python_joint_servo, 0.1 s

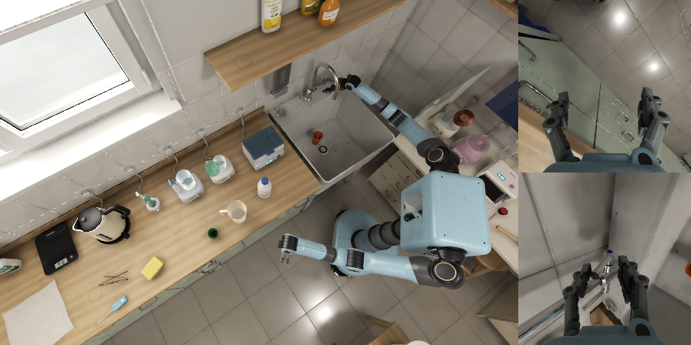R joints 32 57 60 41 -56 -79, 559 -776 414, 59 -39 -71, -57 42 -71, 46. L joints 53 0 59 0 -113 0, 611 241 341, -5 0 -100, 0 100 0, 104. Torso joints 436. Camera 721 399 1747, 8 -36 -93, -98 -21 0
right.servo_j([0.553, 0.994, 1.039, 0.715, -0.974, -1.372])
right.gripper.move(0.046)
left.servo_j([0.919, -0.001, 1.038, -0.002, -1.968, -0.002])
left.gripper.move(0.104)
torso.move(0.436)

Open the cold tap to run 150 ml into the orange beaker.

right.servo_j([0.617, 0.987, 1.010, 0.702, -1.008, -1.407])
